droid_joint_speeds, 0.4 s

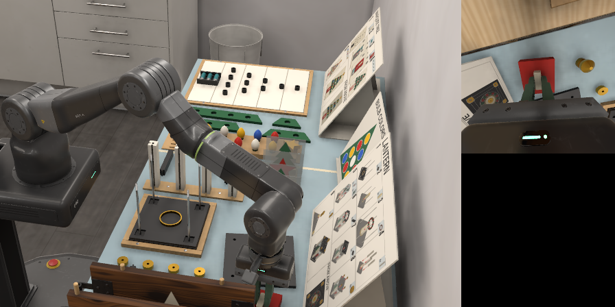R joints 24 70 35 0 75 75, 696 -348 40, 0 0 -100, -99 14 0, 13. Torso joints 433. Base. Camera 764 -1254 1041, -13 81 -57, 98 17 2

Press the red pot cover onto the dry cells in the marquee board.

[0.00, -0.16, -0.12, 0.00, 0.28, 0.00, 1.00, 0.000, 0.000, 0.000, 0.000]
